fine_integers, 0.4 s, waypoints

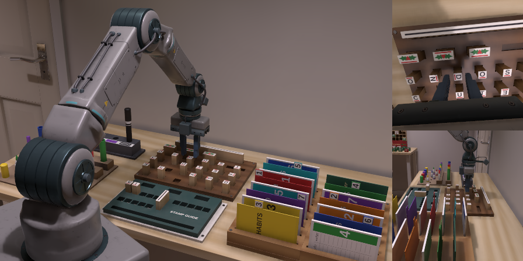R 619 247 865, 0 0 -100, 39 -92 0, 31. Base. Camera -271 -719 1532, 63 66 -41, 73 -69 1
61898,24679,86460,30775,6302,-11,3093,0,0,0

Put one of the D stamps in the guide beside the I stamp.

61829,24634,83645,30780,6280,-4,3093,-9,0,0
